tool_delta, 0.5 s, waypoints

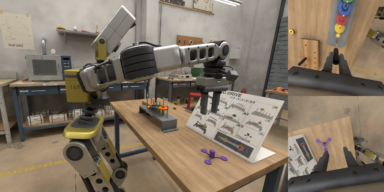R 242 161 513, 0 100 0, -91 0 -41, 43. L 30 162 1164, 0 100 0, -91 0 -42, 17. Base. Camera 407, 1 22 98, 100 -2 0

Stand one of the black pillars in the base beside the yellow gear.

R500500500 L512501512500500500483
